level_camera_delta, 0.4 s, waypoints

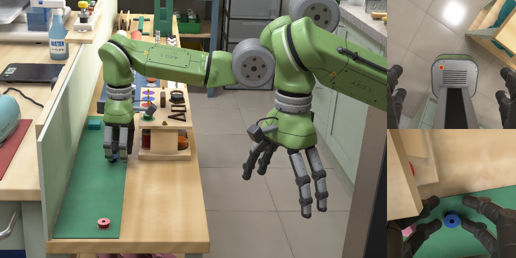R -156 611 1238, 0 100 -1, -9 -1 -100, 29, tips 18 -23 146, 18 22 146, -18 21 146, -18 -22 146. L 175 474 848, 0 100 0, -58 0 81, 126, tips 18 74 147, 18 -74 147, -18 -74 147, -18 74 147. Base. Camera 636, 2 40 92, 100 -4 0

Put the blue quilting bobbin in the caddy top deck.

R500506500500500500502t500499501i500501501m500503500r500499501 L500500500 B500500500
